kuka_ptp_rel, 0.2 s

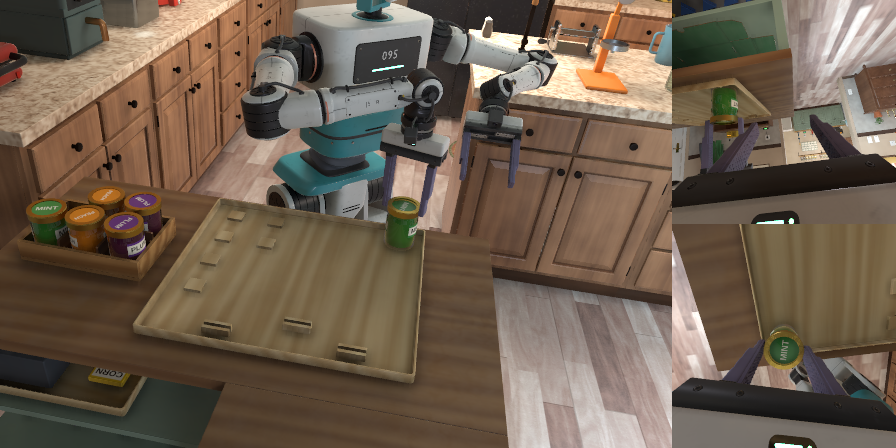R joints 89 40 -80 108 93 -100 -50, 426 -156 1007, 0 0 -100, -88 -48 0, 70. L joints 72 57 -81 134 39 -41 47, 477 36 1049, 60 -65 -47, 73 68 0, 95. Torso joints 390. Base. Camera 1176 -938 1636, -66 52 -54, 58 81 8

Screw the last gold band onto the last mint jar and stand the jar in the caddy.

R: PTP_REL {A1 0.76, A2 0.09, A3 -0.94, A4 0.00, A5 0.44, A6 0.62, A7 23.84}
R: GRIP(60.5)
L: PTP_REL {A1 0.06, A2 -0.01, A3 0.01, A4 -0.01, A5 0.09, A6 -0.02, A7 -0.03}
